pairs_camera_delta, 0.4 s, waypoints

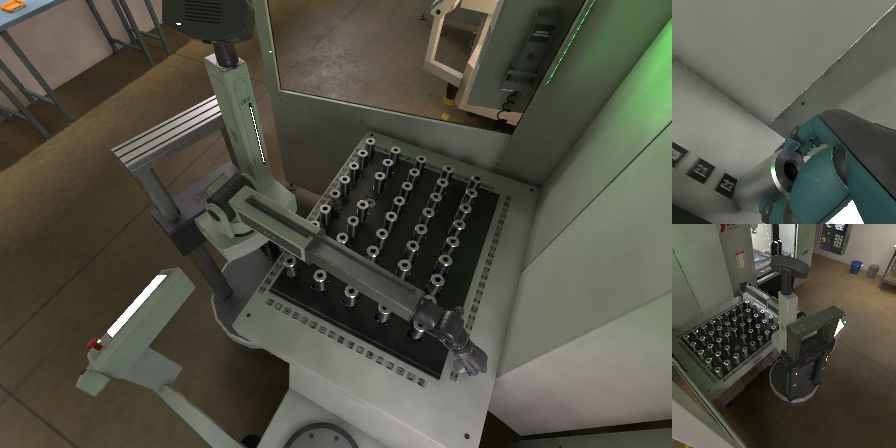R 421 440 1099, 1 57 82, 85 43 -31, 40, tips 15 18 122, 24 73 123, 6 73 123, -8 30 74, -17 31 64. Base. Camera 1216, 0 -56 -83

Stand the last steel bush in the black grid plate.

position x=+0 y=-8 z=-11 grip=-15 thumb thumb_x=+3 thumb_y=+33 thumb_z=-11 index index_x=-2 index_y=-19 index_z=-4 middle middle_x=-1 middle_y=-19 middle_z=-6 ring ring_x=+0 ring_y=-2 ring_z=-6 little little_x=+1 little_y=+0 little_z=-4 | base forward=+0 left=+0 turn_left=+0.0
